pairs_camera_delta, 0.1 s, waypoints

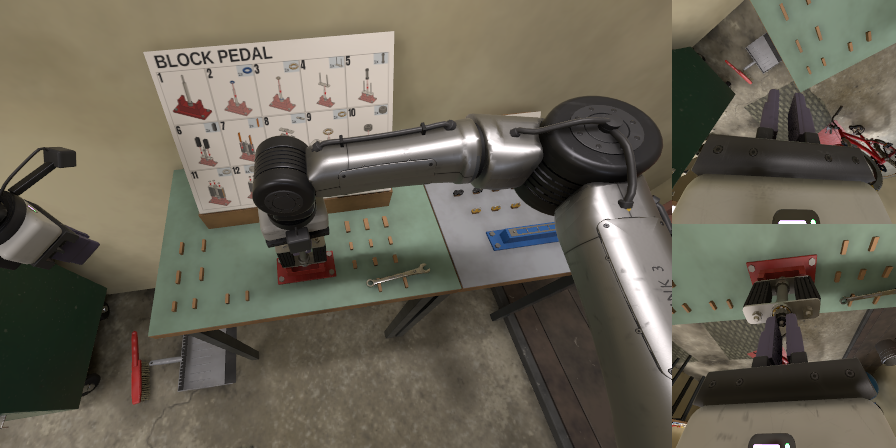R -62 30 508, 0 50 87, 97 -21 12, 9. L -387 34 443, 9 36 93, 85 46 -27, 15. Base. Head -8 60. Camera 604, 0 -50 -87

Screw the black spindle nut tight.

R: position x=-6 y=-1 z=+1 rotation rx=+0.2 ry=+14.5 rz=+25.8 grip=-2 | L: position x=-1 y=-1 z=+0 rotation rx=+0.1 ry=+0.0 rz=+0.4 | base forward=+0 left=+0 turn_left=+0.0
